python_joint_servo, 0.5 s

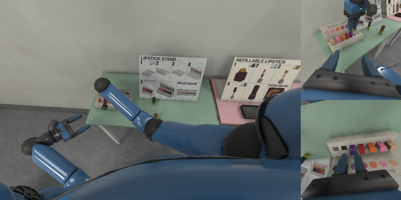R joints -38 32 76 -13 -100 51, 559 89 107, 24 -10 -96, 29 96 -3, 24. L joints 43 -3 107 66 -104 87, 438 282 128, 50 -74 -45, -86 -48 -18, 69. Torso joints 737. Base. Camera 96 -16 797, 50 -13 -86, -24 -97 0
right.servo_j([-0.657, 0.551, 1.327, -0.235, -1.738, 0.891])
right.gripper.move(0.024)
left.servo_j([0.754, -0.048, 1.864, 1.145, -1.815, 1.527])
left.gripper.move(0.069)
torso.move(0.737)
base.move(0.000, 0.000, 0.000)

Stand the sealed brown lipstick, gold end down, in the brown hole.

right.servo_j([-0.703, 0.361, 1.644, -0.404, -1.894, 0.111])
right.gripper.move(0.032)
left.servo_j([0.754, -0.047, 1.863, 1.144, -1.815, 1.527])
